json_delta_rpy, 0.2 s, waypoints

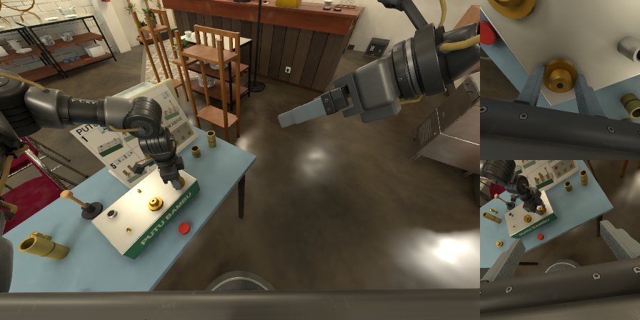R 382 -118 480, 45 58 -68, 68 -71 -16, 110. L 480 233 108, 0 0 -100, 96 29 0, 44. Base. Camera 127 -1 647, 65 0 -76, -1 -100 0

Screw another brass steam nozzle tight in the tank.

{"right": {"position": {"x": 0.2, "y": 0.2, "z": 0.3}}, "left": {"position": {"x": 0.2, "y": 0.0, "z": -1.1}, "rotation": {"roll": 0.0, "pitch": 0.0, "yaw": -30.0}, "grip": 0.31}, "base": {"forward": 0.1, "left": 0.0, "turn_left": 0.0}}
